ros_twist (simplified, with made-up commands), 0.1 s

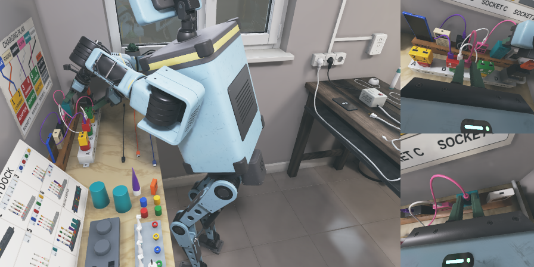R 736 1 941, 58 40 -71, 57 -82 0, 19. L 525 38 966, 71 49 -51, 57 -82 -1, 15. Base. Camera -304 855 1580, 30 -76 -58, -93 -38 2

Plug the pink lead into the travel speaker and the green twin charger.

right_twist: {linear: {x: -0.035, y: -0.027, z: 0.059}, angular: {x: -0.03, y: -0.03, z: 0.04}}
right_gripper: {position: 0.019}
left_twist: {linear: {x: 0.000, y: 0.000, z: 0.000}, angular: {x: 0.00, y: 0.00, z: 0.00}}
left_gripper: {position: 0.000}
cmd_vel: {linear: {x: 0.000, y: 0.000}, angular: {z: 0.00}}
